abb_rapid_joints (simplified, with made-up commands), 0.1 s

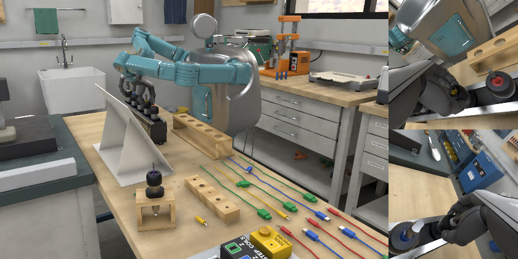R joints 134 37 -113 125 82 -97 130, 464 -205 151, 1 1 -100, 67 -74 -1, 32, tips 14 24 124, 24 71 125, 6 72 125. L joints 107 14 -87 69 131 -101 -95, 466 49 151, 0 0 -100, 91 41 0, 33, tips 16 -23 124, 23 -71 126, 6 -70 126. Torso joints 235. Base. Camera 964 1361 521, -47 -82 -34, -87 50 0
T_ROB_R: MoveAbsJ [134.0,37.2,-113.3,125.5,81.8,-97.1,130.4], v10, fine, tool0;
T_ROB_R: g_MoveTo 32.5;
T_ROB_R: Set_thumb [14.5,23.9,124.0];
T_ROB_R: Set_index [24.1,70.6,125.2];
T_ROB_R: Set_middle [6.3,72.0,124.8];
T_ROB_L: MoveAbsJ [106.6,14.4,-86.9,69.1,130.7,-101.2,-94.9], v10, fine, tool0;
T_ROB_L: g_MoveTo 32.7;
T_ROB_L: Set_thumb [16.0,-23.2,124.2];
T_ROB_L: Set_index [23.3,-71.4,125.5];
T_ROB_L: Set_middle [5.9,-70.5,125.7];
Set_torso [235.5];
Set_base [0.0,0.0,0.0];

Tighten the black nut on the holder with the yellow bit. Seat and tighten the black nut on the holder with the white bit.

T_ROB_R: MoveAbsJ [135.1,27.7,-117.6,114.0,96.2,-102.2,150.9], v500, fine, tool0;
T_ROB_R: g_MoveTo 17.8;
T_ROB_R: Set_thumb [17.6,48.2,116.9];
T_ROB_R: Set_index [21.9,59.3,122.1];
T_ROB_R: Set_middle [6.2,59.3,120.7];
T_ROB_L: MoveAbsJ [106.6,14.4,-86.9,69.1,130.6,-101.3,-94.9], v10, fine, tool0;
T_ROB_L: g_MoveTo 17.7;
T_ROB_L: Set_thumb [17.4,-47.1,117.2];
T_ROB_L: Set_index [21.5,-58.2,122.5];
T_ROB_L: Set_middle [6.1,-60.8,122.4];
